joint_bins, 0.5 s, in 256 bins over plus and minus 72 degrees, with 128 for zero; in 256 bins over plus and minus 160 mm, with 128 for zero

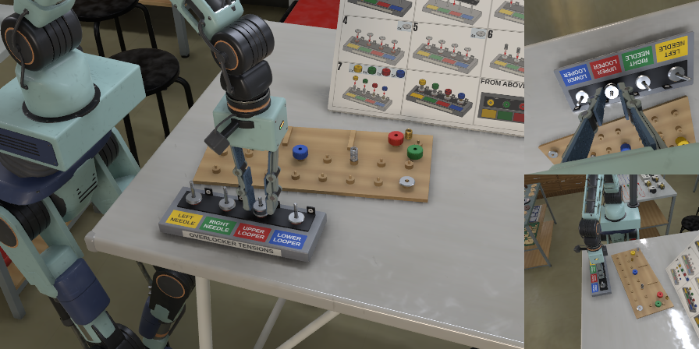R joints 8 26 -4 102 3 52 -111, 508 -92 62, 0 0 -100, -99 -13 0, 26. Torso joints 397. Base. Camera 1003 -885 870, -40 66 -63, 88 46 -8

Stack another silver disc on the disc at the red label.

128 129 128 129 128 126 128 37 128 128 128 128
